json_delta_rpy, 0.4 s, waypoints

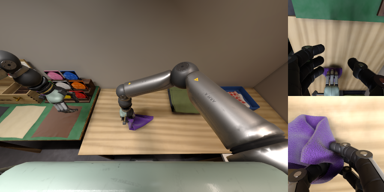R 439 125 816, 0 7 -100, -4 100 7, 9, tips 0 -14 144, 23 -2 145, 0 13 147, -23 0 145. L 439 422 998, 3 -24 -97, 100 -1 4, 43, tips 0 31 145, 23 -29 147, 0 -30 146, -23 -29 146. Base. Head 0 52. Camera 130 4 1490, 61 0 -79, 0 -100 0

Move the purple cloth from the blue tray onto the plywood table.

{"right": {"position": {"x": 0.2, "y": 9.0, "z": -6.2}, "rotation": {"roll": -1.2, "pitch": -0.2, "yaw": 0.1}, "grip": 0.00, "thumb": {"thumb_x": 0.0, "thumb_y": 26.0, "thumb_z": -14.2}, "index": {"index_x": 0.0, "index_y": -9.7, "index_z": -6.1}, "middle": {"middle_x": 0.0, "middle_y": -17.1, "middle_z": -7.1}, "ring": {"ring_x": 0.0, "ring_y": -10.0, "ring_z": -5.1}}, "left": {"position": {"x": -0.1, "y": 0.0, "z": 0.0}, "rotation": {"roll": 0.1, "pitch": 0.0, "yaw": 0.0}, "thumb": {"thumb_x": 0.0, "thumb_y": 0.6, "thumb_z": 0.2}, "index": {"index_x": 0.0, "index_y": 0.1, "index_z": 0.2}, "middle": {"middle_x": 0.0, "middle_y": -0.3, "middle_z": 0.2}, "ring": {"ring_x": 0.0, "ring_y": -0.2, "ring_z": 0.1}}, "base": {"forward": -0.1, "left": 0.2, "turn_left": 0.0}}
